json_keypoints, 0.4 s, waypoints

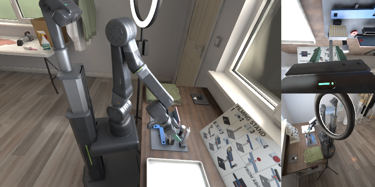R 357 -192 127, 61 -15 -78, 14 99 -8, 50. Base. Camera 32 -608 743, 19 79 -59, 98 -19 6
{"arm": {"points": [284.0, -173.8, 221.0, 352.0, -226.3, 130.2, 362.1, -157.3, 124.7]}, "base": [0.0, 0.0, 0.000]}

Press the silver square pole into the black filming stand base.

{"arm": {"points": [294.2, -160.8, 207.5, 370.3, -213.7, 123.6, 385.3, -145.4, 123.2]}, "base": [0.3, 0.0, -0.001]}
